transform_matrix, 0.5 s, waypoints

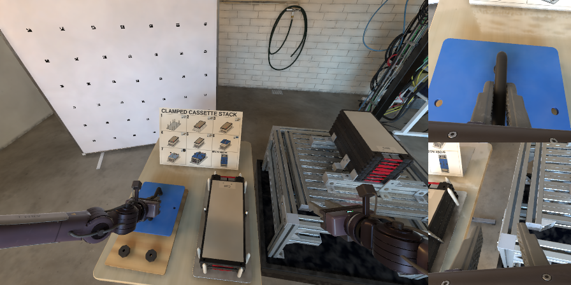R 442 -285 217, 75 16 -65, 21 -98 0, 41. L 514 279 51, 72 -4 -69, -5 -100 0, 14. Base. Camera 139 8 721, 74 6 -67, 8 -100 0
right matrix: 0.633 0.205 0.747 0.442 0.132 -0.979 0.157 -0.285 0.763 -0.001 -0.646 0.217; gripper: 0.041
left matrix: 0.689 -0.052 0.723 0.514 -0.037 -0.999 -0.036 0.279 0.724 -0.002 -0.690 0.051; gripper: 0.014
base: 0.000 0.000 0.000

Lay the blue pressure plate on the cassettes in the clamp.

right matrix: 0.632 0.205 0.747 0.441 0.132 -0.979 0.158 -0.286 0.764 -0.001 -0.645 0.217
left matrix: 0.681 -0.061 0.730 0.509 -0.048 -0.998 -0.039 0.211 0.731 -0.008 -0.682 0.133; gripper: 0.000
